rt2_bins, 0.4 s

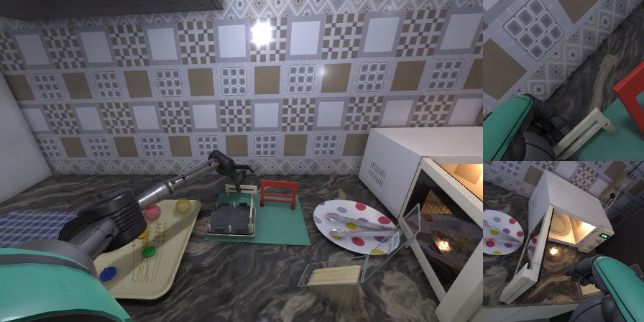R 428 -204 396, 0 0 -100, 100 0 0, 96, tips 15 -12 123, 21 106 124, 4 106 125, -13 107 122, -28 104 102. L 671 460 65, 15 3 -99, -95 -26 -15, 24, tips 15 -27 125, 21 -66 126, 4 -66 125, -13 -67 121, -28 -68 109. Base. Head 34 23. Camera 103 52 516, 74 52 -43, 56 -83 -3

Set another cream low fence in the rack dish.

0 128 128 128 128 128 128 0 128 128 128 128 128 128 128 128 128 128 128 128 128 128 128 128 128 128 128 128 128 223 128 123 128 128 133 128 128 132 128 128 132 128 128 133 128 128 128 128 128 128
